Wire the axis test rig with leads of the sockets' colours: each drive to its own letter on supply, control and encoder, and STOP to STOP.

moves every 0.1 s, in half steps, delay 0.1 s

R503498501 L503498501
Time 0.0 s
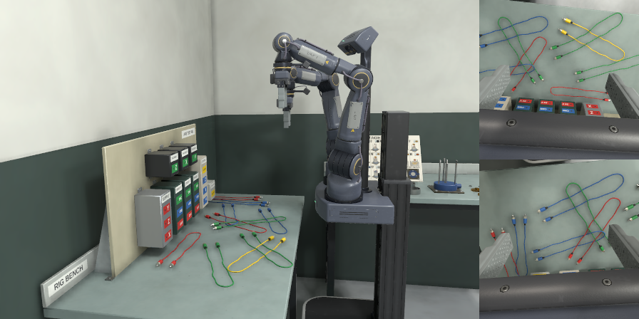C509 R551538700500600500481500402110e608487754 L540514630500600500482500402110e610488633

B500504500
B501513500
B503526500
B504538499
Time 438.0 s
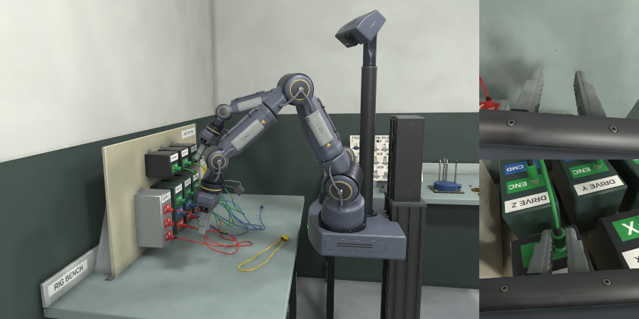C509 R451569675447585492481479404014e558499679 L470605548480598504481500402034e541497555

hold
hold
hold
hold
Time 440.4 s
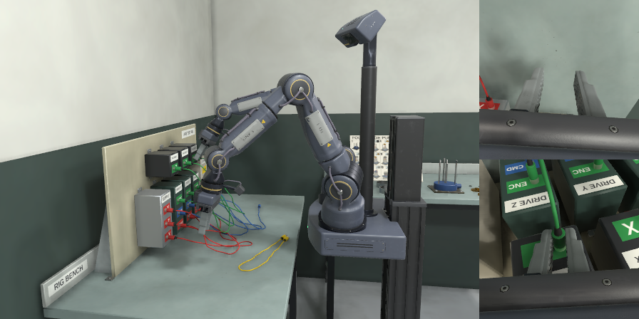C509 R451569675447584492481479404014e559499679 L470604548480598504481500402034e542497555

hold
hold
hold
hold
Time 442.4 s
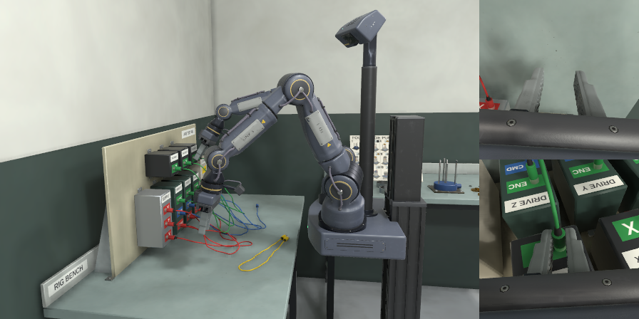C509 R451569675447584492481479404014e559499679 L470604548480598504481500402034e542497555

hold
hold
hold
hold
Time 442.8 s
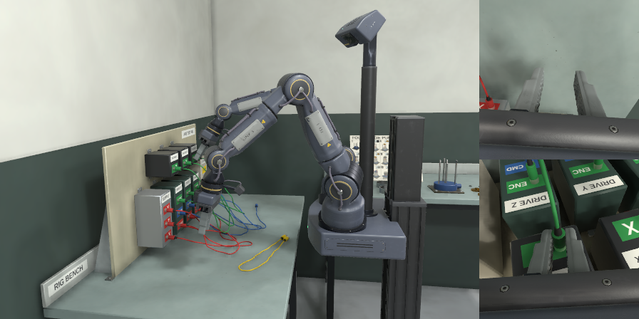C509 R451569675447584492481479404014e559499679 L470604548480598504481500402034e542497555

hold
hold
hold
hold
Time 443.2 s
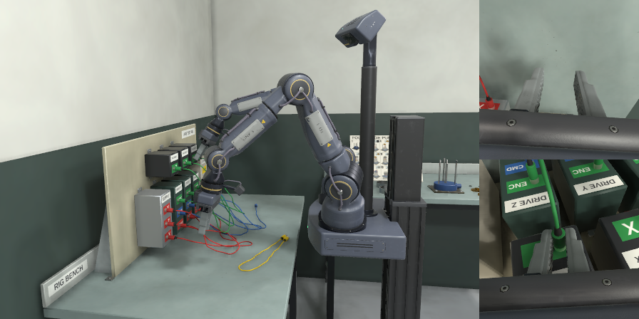C509 R451569675447584492481479404014e559499679 L470604548480598504481500402034e542497555

hold
hold
hold
hold
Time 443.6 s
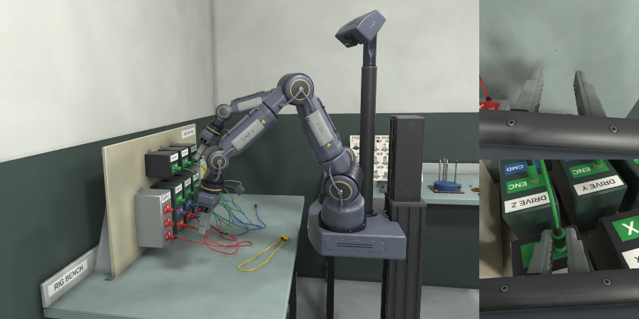C509 R451569675447584492481479404014e559499679 L470604548480598504481500402034e542497555

hold
hold
hold
hold
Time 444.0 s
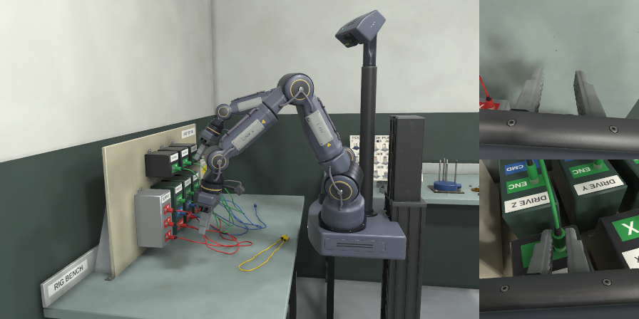C509 R451569675447584492481479404014e559499679 L470604548480598504481500402034e542497555

hold
hold
R502496499500500500520
hold
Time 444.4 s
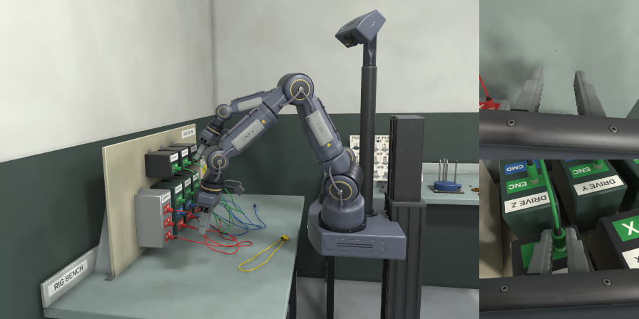C509 R451569675447584492481479404014e558499679 L470604548480598504481500402034e542497555

hold
R502498499
R503500501
R514484504500504500500
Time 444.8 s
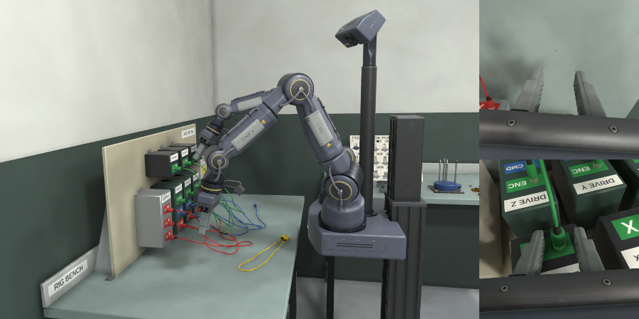C509 R451568675447584492481479404034e558499679 L470604548480598504481500402034e542497555

R532458509501510497500
R558458524503524497500
R581482544505538494500
R586522559504544492500
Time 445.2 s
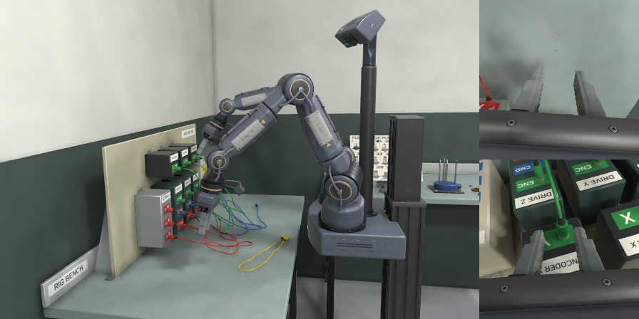C509 R460562679448585501468481407034e569493677 L470604548480598504481500402034e542497555

R578558568503546491500
R571580572503544491500
R567584573501542491500
R565584574501540491500
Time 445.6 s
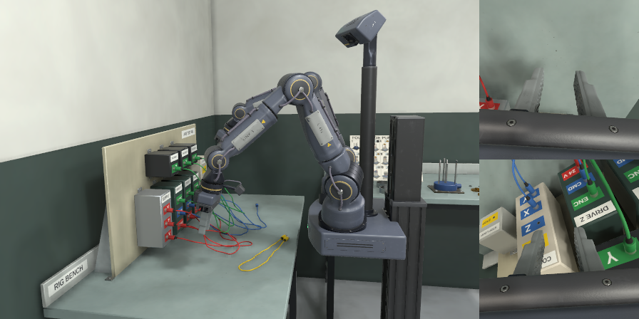C509 R474573691455588517442485420034e573492675 L470605548480598504481500402034e542497555

R562584577501538491500
R559582576501534491500
R560584578501534491500
R559580574500536492500
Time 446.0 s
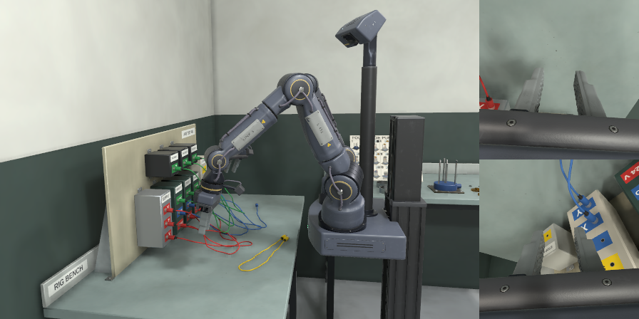C509 R489594710469590529419491442034e566494673 L470604548480598504481500402034e542497555

R559580574500536492500
R561582575500536492500
R559582574498536492500
R555574569498532494500
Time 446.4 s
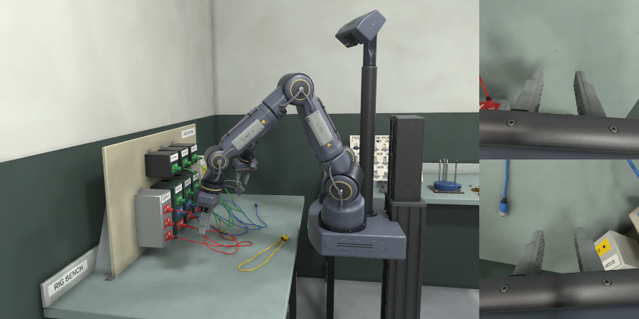C509 R501611726483592535406496465034e554501676 L470604548480598504481500402034e542497555

R549570564498528494500
R535554552498520494500
R523540541499514496500
R512522524
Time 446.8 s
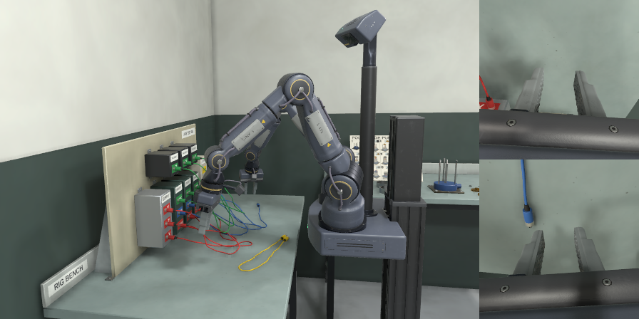C509 R510625739494593536401500484034e546510683 L470604548480598504481500402034e542497555

R505508511500502500500
hold
hold
hold
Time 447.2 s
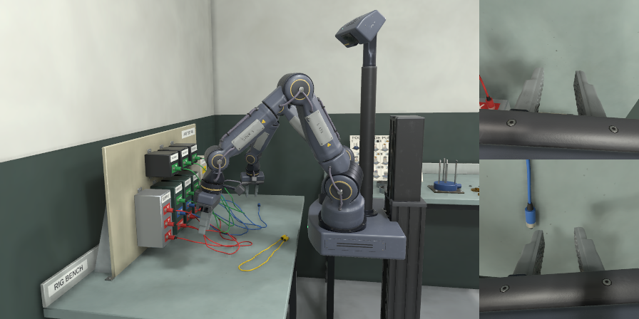C509 R511628741495593536401500486034e545511684 L470604548480598504481500402034e542497555

hold
hold
hold
hold
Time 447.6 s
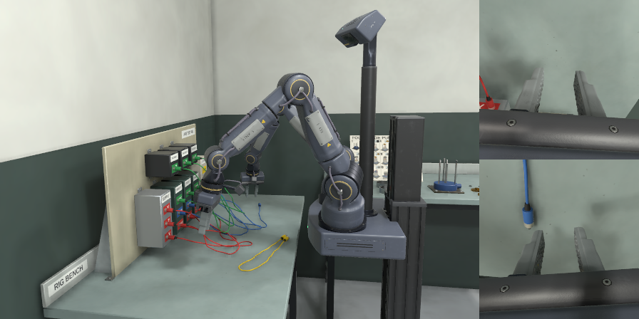C509 R511627741495593536401500486034e545510684 L470604548480598504481500402034e542497555

hold
hold
hold
hold
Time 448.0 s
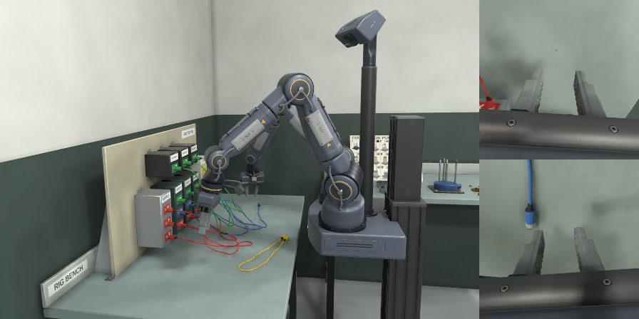C509 R511627741495593536401500486034e545510684 L470604548480598504481500402034e542497555

hold
hold
hold
hold
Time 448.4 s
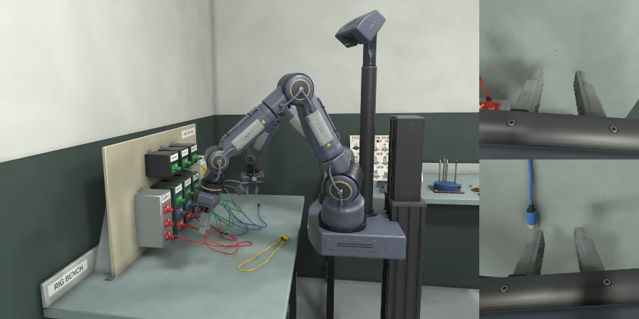C509 R511627741495593536401500486034e545510684 L470604548480598504481500402034e542497555

hold
hold
hold
hold
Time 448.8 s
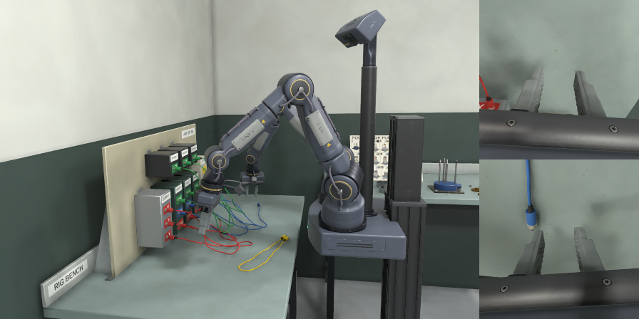C509 R511627741495593536401500486034e545510684 L470604548480598504481500402034e542497555

hold
R531512505500510500505
R555528510498520501500
R553540515498520501500
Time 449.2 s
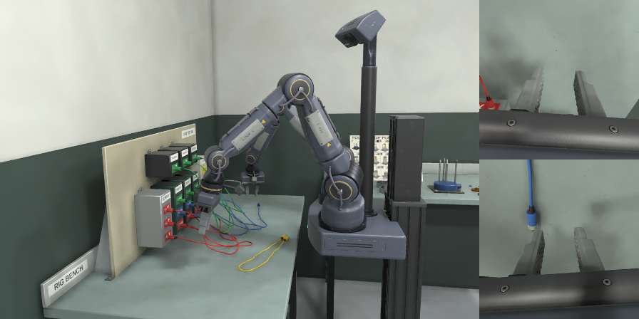C509 R513628741496593536401500488034e545511684 L470604548480598504481500402034e542497555

R533546519500512500500
R514546519
R505542515500502500500
R500524508
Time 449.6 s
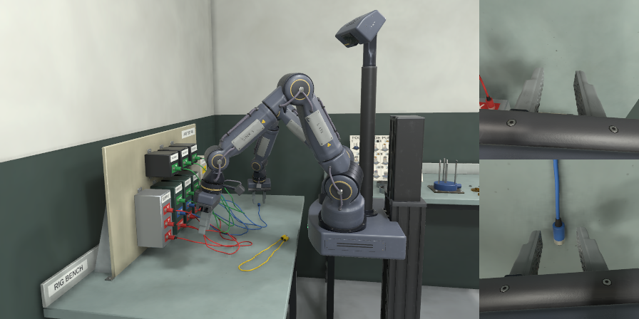C509 R520638745500593536400500498039e541516688 L470604548480598504481500402034e542497555

hold
hold
R503500501500500500461
hold
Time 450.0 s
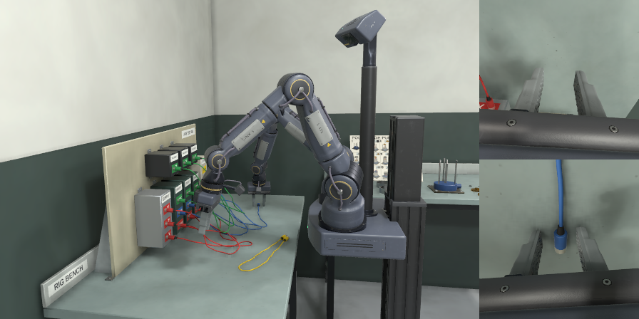C509 R520641746500593535400500499039e539519690 L470604548480598504481500402034e542497555

hold
hold
hold
hold
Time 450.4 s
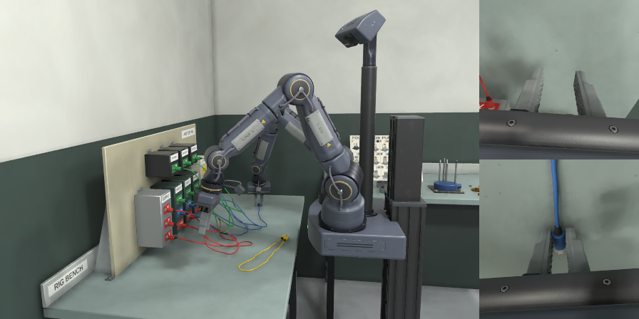C509 R520641746500594535400500499014e539519690 L470604548480598504481500402034e542497555

hold
hold
R499462496500492500500
R491424492500480500500
R470404472501462502500
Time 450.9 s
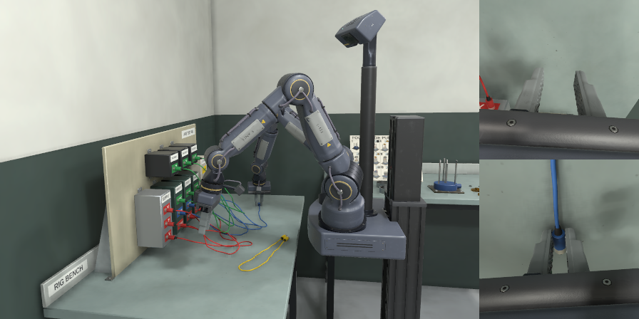C509 R520636746498593535400500494014e545513689 L469605548480598504481500402034e542497555

R448404449500448500500
R429414428500436500500
R419432421500430500500
R415438415500428500500
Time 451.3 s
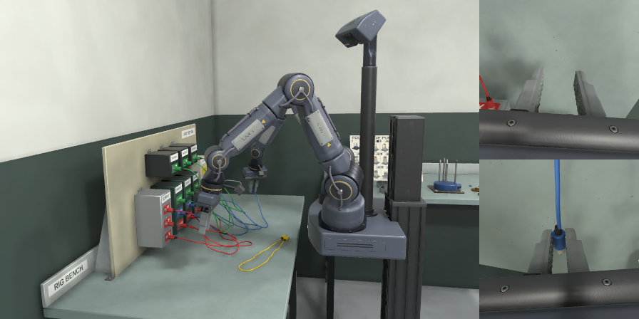C509 R508617734484593532411500455014e558501685 L470604548480598504481500402034e542497555

R414436412500428500500
R416436413500430500500
R415440415498430501500
R412456433498438501500
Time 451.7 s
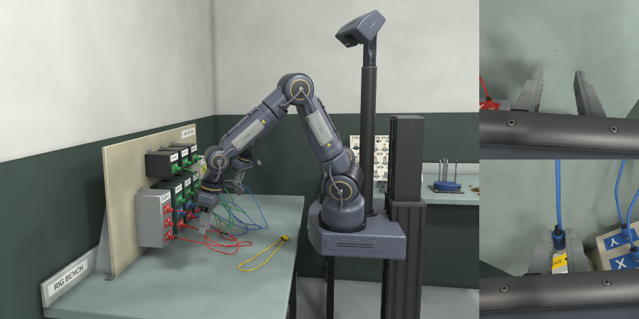C509 R489604715470593520446501416014e564498688 L470604548480598504481500402034e542497555

R414476458499450503500
R421496483499464503500
R434508497500476500500
R461508502500488500500
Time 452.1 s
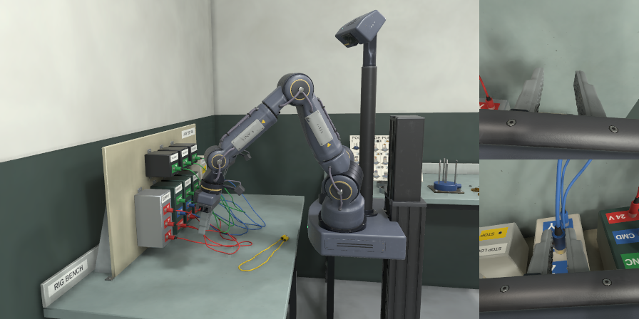C509 R473600707466593509476500403014e559503692 L470605548480598504481500402034e542497555

hold
hold
hold
hold
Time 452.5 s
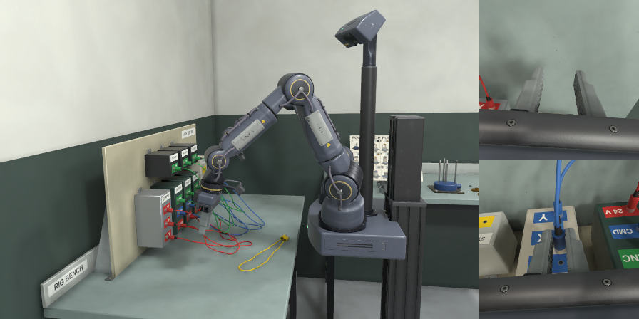C509 R467601708465593507481500402014e555506693 L470604548480598504481500402034e542497555

R487498504
R473498508
R471498509
R478498505
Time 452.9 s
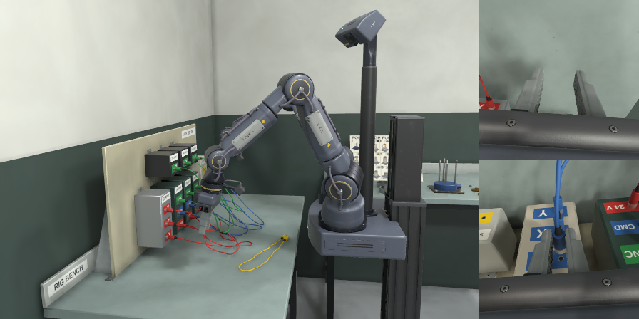C509 R463601709465594507481500402014e552509693 L470604548480598504481500402034e542497555

R482498503
R480496504
R476498505
R473498506
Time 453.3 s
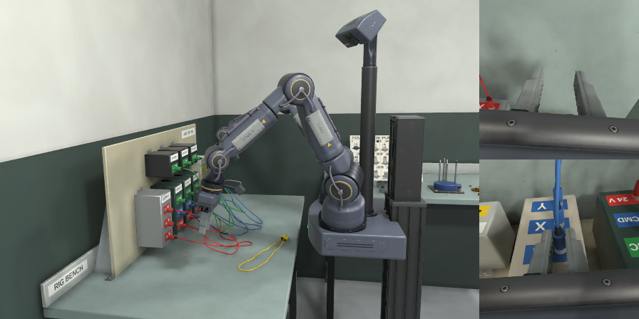C509 R461601709467594506481500402014e549511693 L470604548480598504481500402034e542497555

R476498505
hold
R490498503
R500498500
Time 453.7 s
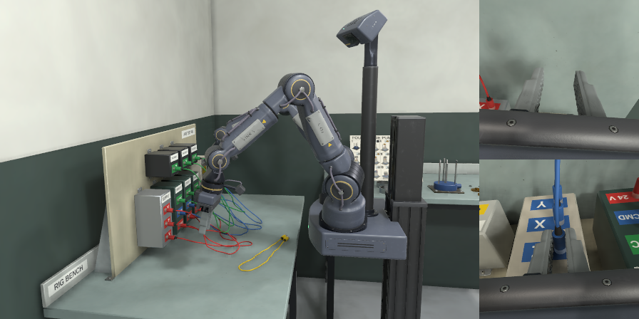C509 R460601709468594506481500402014e548512693 L470604548480598504481500402034e541497555

hold
R500498500
hold
hold
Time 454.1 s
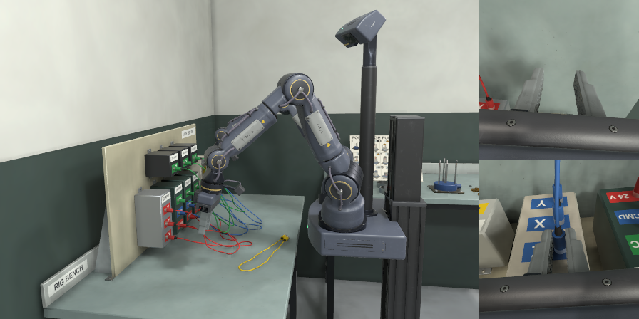C509 R460601709466594507481500402014e549511693 L470605548480598504481500402034e541497555

R500496500501500502520 L497498471
R504492499 L489498438
R522470495500504500500 L484500409
R547444490500512500534 L482500388e472526465
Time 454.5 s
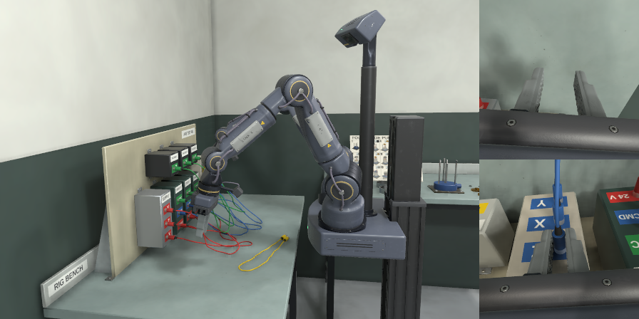C509 R460601709466594507481500402014e549510693 L468605539480598504481500402034e540498552

R580426473500520500500 L484498375e467532462
R596438458499528498500 L480498374
R598474438499536496500 L478500381
R597510422498544494500 L479500391
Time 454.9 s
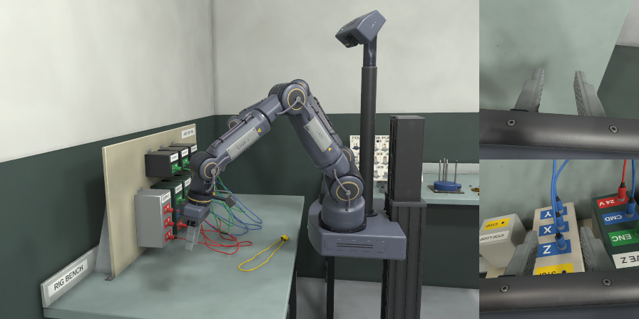C509 R476587703468594512464500407048e563499688 L463604513480598504481500402034e535504544

R592530413499546496500 L484500415
R593536410499546496500 L491498438
R595536409497546497500 L496498468
R593536410497546497500 L500498492
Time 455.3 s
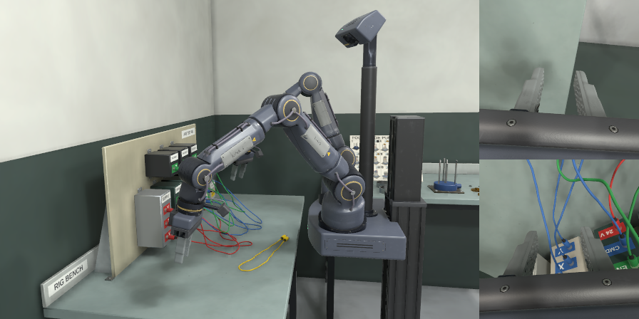C509 R496594683476595520435500424048e573492677 L460605496480598504481501402034e529512535

R588538412497546497500 L501496502498502501500
R585542404497550497500
R576542401495554497500
R570544396495556497500 L503498501
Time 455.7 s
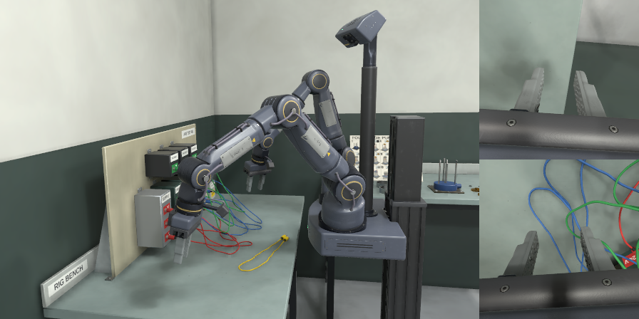C509 R516604660487596526410500456048e576490659 L459605496480598504480500402034e529513535

R558546392495560497500
R547550389495562497500
R537554384494566500500
R526554383492568500500
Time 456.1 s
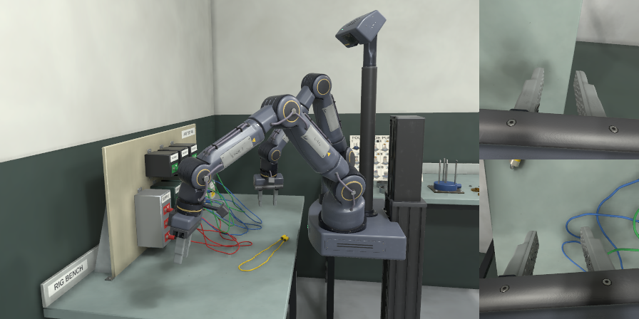C509 R527614636500597526400500501048e572496637 L460605496480598504480500402034e529513535

R517552386492566502500
R512550390494564502500
R509540409494552502500
R504530434494538502500
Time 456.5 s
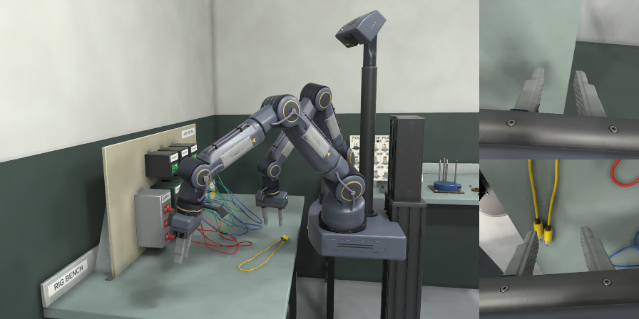C509 R529624615509597521409500541048e570504623 L460605496480598504480500402034e529513535

R501516464496522501500
hold
hold
hold
